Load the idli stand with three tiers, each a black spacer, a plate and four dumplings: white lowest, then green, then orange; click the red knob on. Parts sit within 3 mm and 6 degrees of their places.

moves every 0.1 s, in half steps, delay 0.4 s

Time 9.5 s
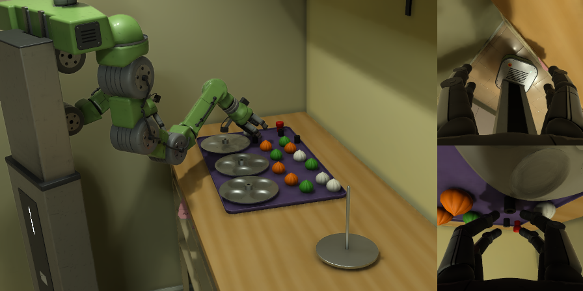C522 R525690738557573538444500583033t518475647i518524647m482524647r482475647e452665649 L425689735500600500583500444126t518574647i518426647m482426647r482574647e368652691

hold
Rt500502499i500497499m500497499r500503499
R499496497t500505499i500492498m500492498r500508498
Rt500505500i500495500m500495500r500505500
Rt500509501i500491501m500491501r500508501
Rt500506501i500497501m500497501r500502501
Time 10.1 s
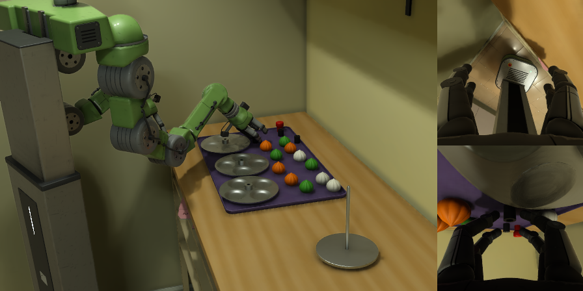C522 R525693738557573538444500583033t518475647i518524647m482524647r482476647e452667649 L425689735500600500583500444126t518574647i518426647m482426647r482574647e368652691

Ri500495500m500495500r500504500
Rt500502499
Rt500506497i500490496m500492497r500507497
Rt500510496i500485494m500488495r500512495
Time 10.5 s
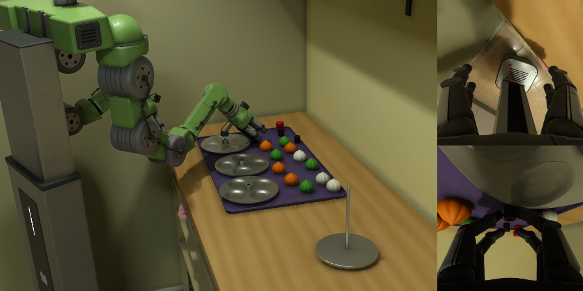C522 R525693738557573538444500583018t518483647i518517647m482517647r482483646e452666649 L425689735500600500583500444126t518574647i518426647m482426647r482574647e368652691

Rt500511496i500483493m500487494r500513495
R499490497m500491496
R499474497
R502452490
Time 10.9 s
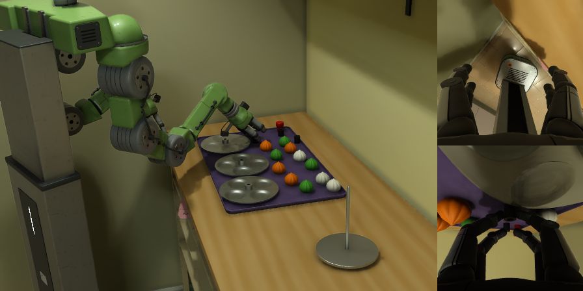C522 R525693738557573538444500583016t518484646i518516647m482511645r482487645e452666649 L425689735500600500583500444126t518574647i518426647m482426647r482574647e368652691

R507432477
R510426454500504500500
R515432434500510500500
R520446414500516500500
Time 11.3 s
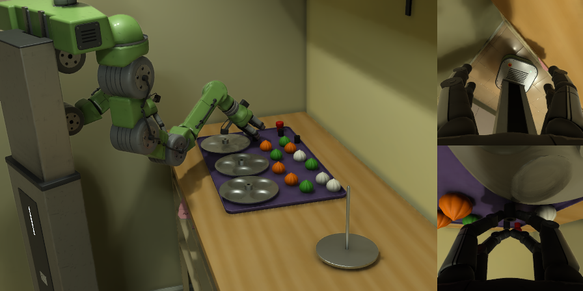C522 R525690737557573539444500583015t518485646i518516647m482506643r482493643e452666649 L426689735500600500583500444126t518574647i518426647m482426647r482574647e368652691

R522456400500524500500
R527466391500528500500
R527472389497530501500
R527476389497530501500
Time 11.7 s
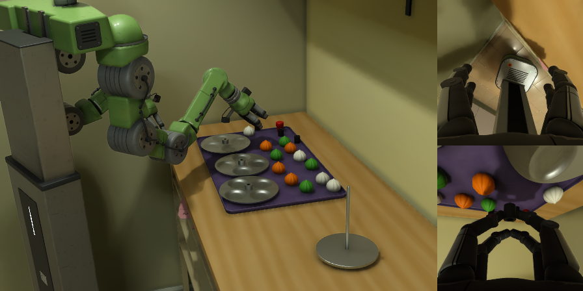C522 R527676727558573536447500585015t518485646i518516647m482506643r482493643e453664647 L425689735500600500583500444126t518574647i518426647m482426647r482574647e368652691

R526476388498530499500
R527478387500530500500
R527478387500530500500
R526478387498530499500
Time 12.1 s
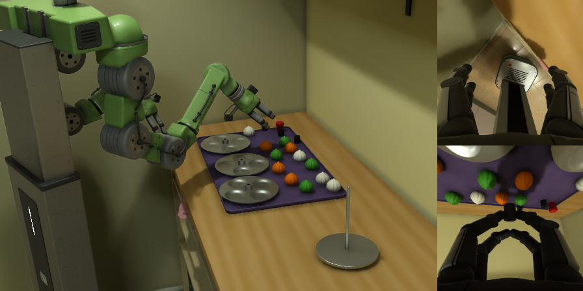C522 R533669705564573525464500593015t518485646i518516647m482506643r482493643e452664640 L426689735500600500583500444126t518574647i518426647m482426647r482574647e368652691

R526476388498530499500
R527478387498530499500
R526478387499530502500
R526478388499530502500
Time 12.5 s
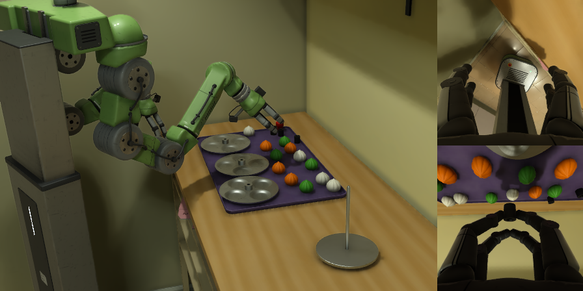C522 R538665682567573512483499599015t518485646i518516647m482506643r482493643e450664633 L426689735500600500583500444126t518574647i518426647m482426647r482574647e368652691

R526476388498530499500
R526478388498530499500
R527476387498530499500
R526476388500530500500
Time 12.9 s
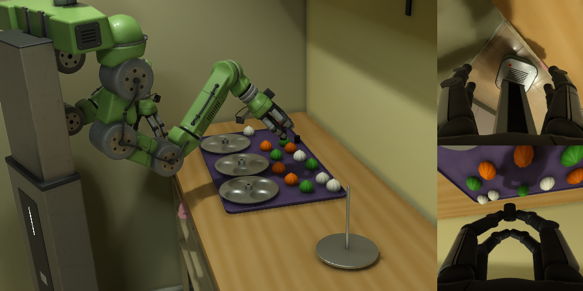C522 R544660659568573498503499600015t518485646i518516647m482506643r482493643e451663628 L426689735500600500583500444126t518574647i518426647m482426647r482574647e368652691

R525476390500530500500
R525476390498530499500
R526478388498530499500
R526476388500528500500
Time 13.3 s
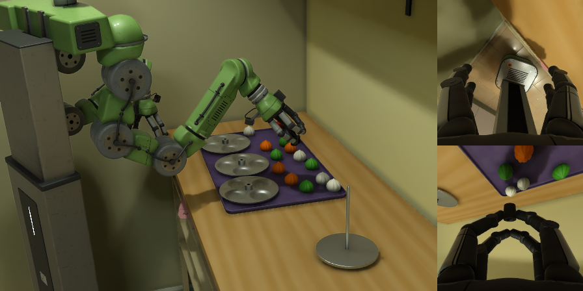C522 R550656636566573484524500597015t518485646i518516647m482506643r482493643e454662625 L426689735500600500583500444126t518574647i518426647m482426647r482574647e368652691

R524476388500528500500
R523476389498528499500
R523476389498530499500
R525478390498530499500
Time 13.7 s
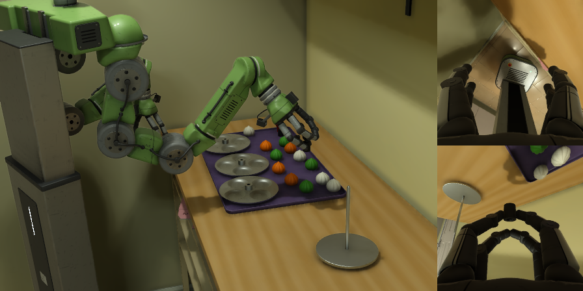C522 R555651613562573471543500590015t518485646i518516647m482506643r482493643e460659622 L426689735500600500583500444126t518574647i518426647m482426647r482574647e368652691

R525480390498530499500
R526484388498524499500
R524488388500516500500
R523490389501508498500
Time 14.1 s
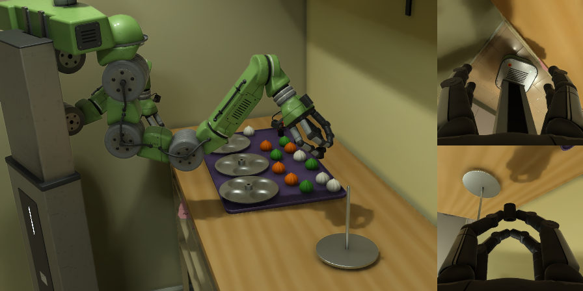C522 R560647590554573459560500580015t518485646i518516647m482506643r482493643e469654617 L426689735500600500583500444126t518574647i518426647m482426647r482574647e368652691

R522494396
R518496414
R513498440
R507498466
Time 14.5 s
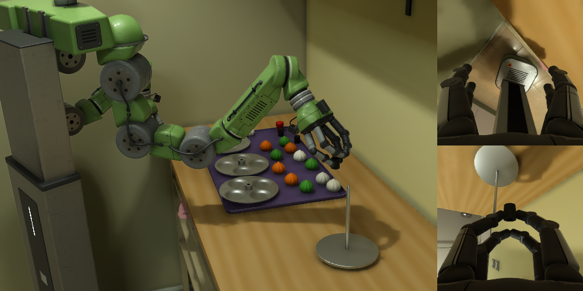C522 R566644566547574452572500570015t518485646i518516647m482506643r482493643e479650609 L426689735500600500583500444126t518574647i518426647m482426647r482574647e368652691

hold
hold
hold
hold
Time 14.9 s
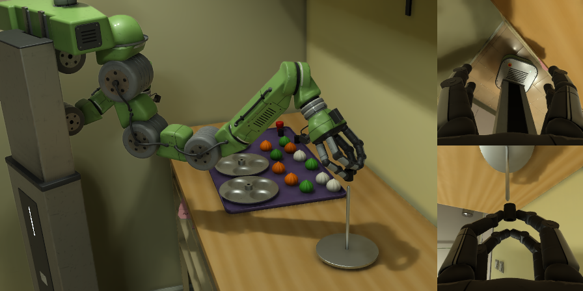C522 R570644550547574452572500569015t518485646i518516647m482506643r482493643e483647600 L426689734500600500583500444126t518574647i518426647m482426647r482574647e368652691

hold
hold
R496498503
hold
hold
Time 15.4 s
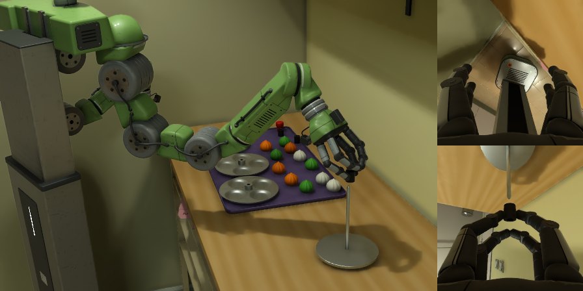C522 R570644549548573451572500570015t518485646i518516647m482506643r482493643e484647600 L426689734500600500583500444126t518574647i518426647m482426647r482574647e368652691

hold
R495506502
R494516504
R494520504
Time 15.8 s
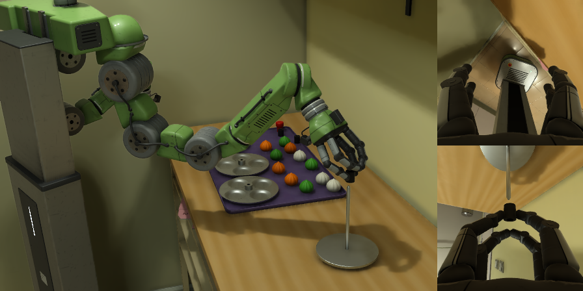C522 R570644549548573451572500570015t518485646i518516647m482506643r482493643e484647600 L426689734500600500583500444126t518574647i518426647m482426647r482574647e368652691

R496518500
R496518500
R496520500
R497536501
R497554501
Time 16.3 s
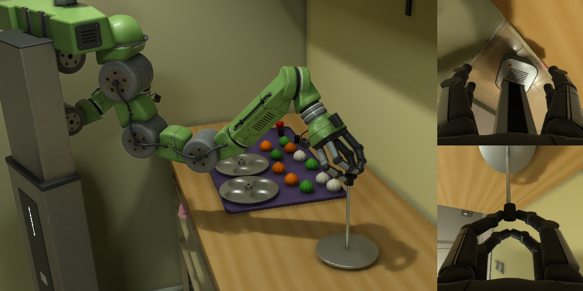C522 R569647550548573451572500570015t518485646i518516647m482506643r482493643e482649600 L426689734500600500583500444126t518574647i518426647m482426647r482574647e368652691

R497568501
R497574501
R497578501
R497578501
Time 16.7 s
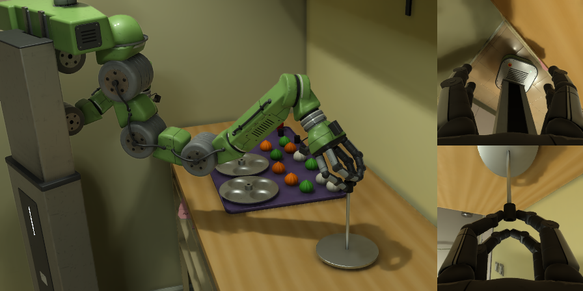C522 R569652550548573451572500570015t518485646i518515647m482506643r482493643e481652601 L426689734500600500583500444126t518574647i518426647m482426647r482574647e368652691

R497576501
R497576501
R497568501
R497560501
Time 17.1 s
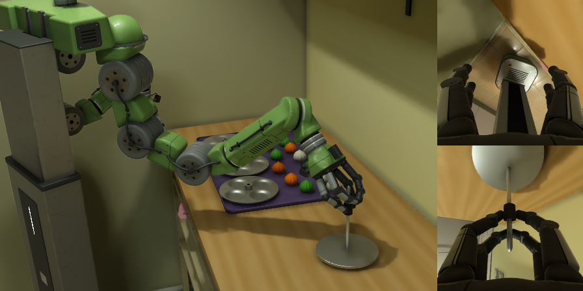C522 R569668550547573451572500570015t518484647i518515646m482506643r482493643e476659602 L426689734500600500583500444126t518574647i518426647m482426647r482574647e368652691

R497542501
R497526501t500509497i500488496m500496499r500504499
R497510501t500503499i500496499m500499500r500501500
Rt500499500i500501500m500501500r500499500
